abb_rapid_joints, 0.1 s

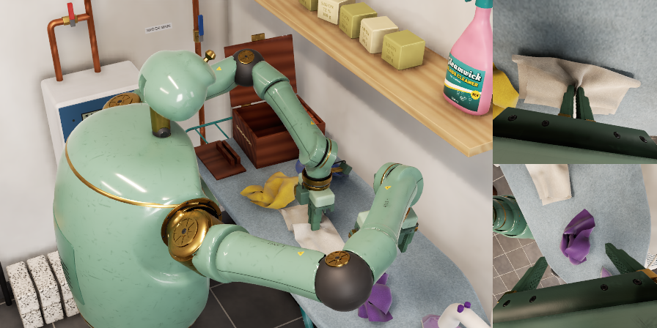R joints 140 64 -122 113 -94 94 -70, 450 -290 1019, 1 20 -98, 100 -9 -1, 110. L joints 117 3 -113 93 129 -80 101, 446 -39 907, -1 -1 -100, -10 -100 1, 6. Torso joints 263. Base. Camera -233 -1173 2016, 33 75 -58, 91 -41 -1
T_ROB_R: MoveAbsJ [140.0,63.8,-122.4,113.1,-94.0,94.0,-69.8], vmax, fine, tool0;
T_ROB_R: g_MoveTo 110.0;
T_ROB_L: MoveAbsJ [116.7,2.5,-112.9,93.1,128.9,-79.5,100.9], vmax, fine, tool0;
T_ROB_L: g_MoveTo 6.4;
Set_torso [263.4];
Set_base [0.0,0.0,0.0];

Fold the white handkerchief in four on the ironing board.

T_ROB_L: MoveAbsJ [117.9,2.6,-112.3,92.7,131.2,-80.9,101.0], vmax, fine, tool0;
T_ROB_L: g_MoveTo 4.6;
Set_base [0.0,0.1,0.0];
